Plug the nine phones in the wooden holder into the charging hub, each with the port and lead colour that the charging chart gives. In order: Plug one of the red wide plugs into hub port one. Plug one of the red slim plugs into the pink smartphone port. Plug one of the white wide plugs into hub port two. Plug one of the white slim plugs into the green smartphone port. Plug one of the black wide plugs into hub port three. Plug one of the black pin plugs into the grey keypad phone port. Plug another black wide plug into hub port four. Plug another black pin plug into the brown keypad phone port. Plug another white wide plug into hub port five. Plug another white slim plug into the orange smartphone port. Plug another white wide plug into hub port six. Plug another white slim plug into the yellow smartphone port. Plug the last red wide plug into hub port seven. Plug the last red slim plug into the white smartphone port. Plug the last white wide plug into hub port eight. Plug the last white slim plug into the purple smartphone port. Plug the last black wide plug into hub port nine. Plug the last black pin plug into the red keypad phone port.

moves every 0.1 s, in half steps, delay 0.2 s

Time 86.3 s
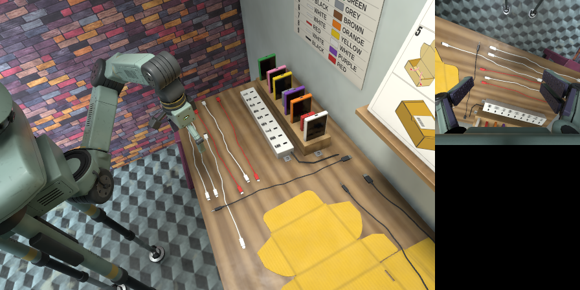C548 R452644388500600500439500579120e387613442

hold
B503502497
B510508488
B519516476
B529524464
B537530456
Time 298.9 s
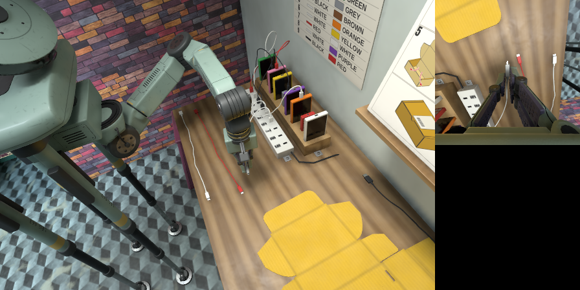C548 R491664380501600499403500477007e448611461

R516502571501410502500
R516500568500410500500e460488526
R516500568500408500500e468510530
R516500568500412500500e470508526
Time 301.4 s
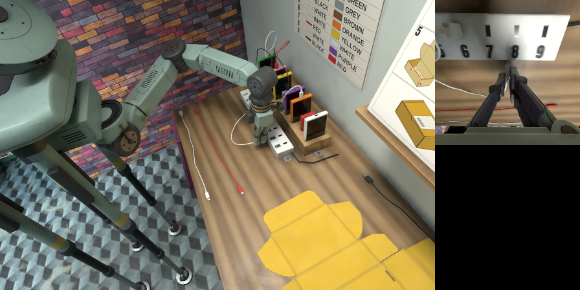C548 R503686416484599495530500405007e441626473

R510488505504500492500
R510486505504500486500
R511490504505498485500
R511492504505498485500
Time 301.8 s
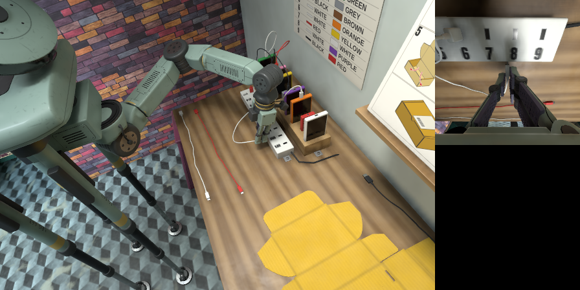C548 R504684416484599495530500405008e440625473

R512492505505500485500
R511494507505500485500
R512494505505500485500
R516494507502500487500
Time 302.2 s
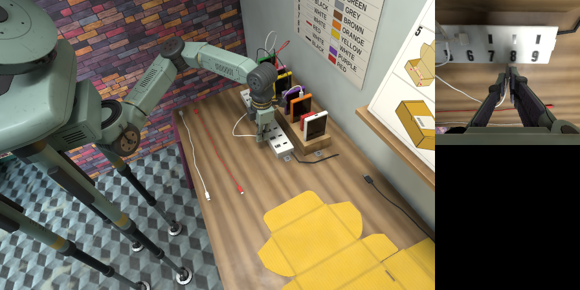C548 R505683417493600498530500405008e438623474

R519494507501500492500
R515498505502500496497
R508498504
R501492502
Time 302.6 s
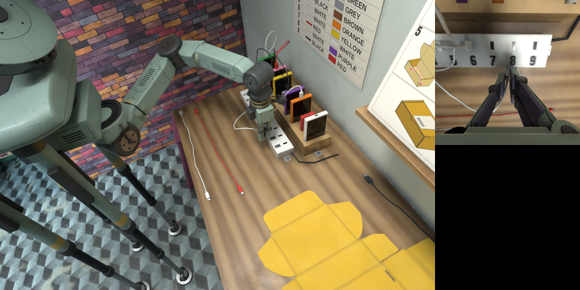C548 R507681418499600499530499405008e438622474

R496484501
R494478500
R493478498
R496486498
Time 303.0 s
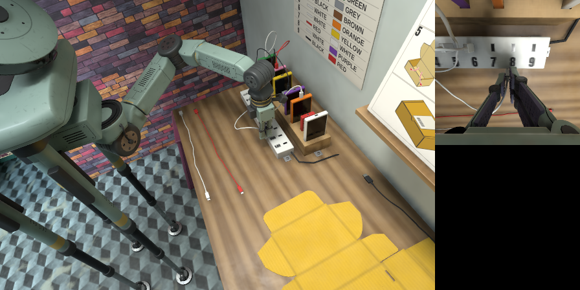C548 R507679418499600500530500405007e437620474

hold
hold
R497474500
R493442498
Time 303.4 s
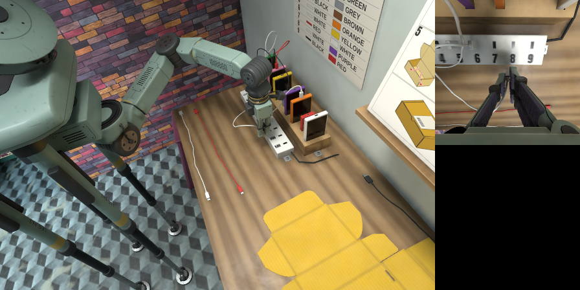C548 R507677417500600500530500405007e436619474

R488404495
R485382497
R482370516
R481378540500498503500
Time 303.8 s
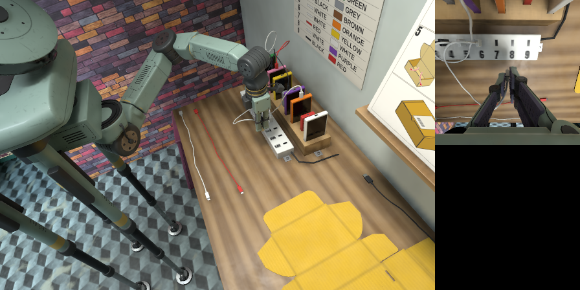C548 R505663417500600500530500405007e434611472

R485410578498498504500e468480509
R489446611498500507500
R494472631498500507500
R495482636498500507500
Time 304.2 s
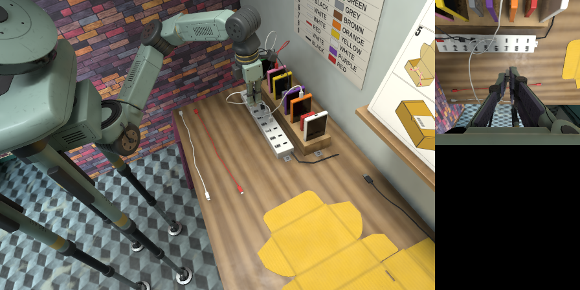C548 R501640428499600499531499405007e427605474

R494486639499500508500
R503490634499500508500
R537504605499500511500
R576522562496500514500e590506455
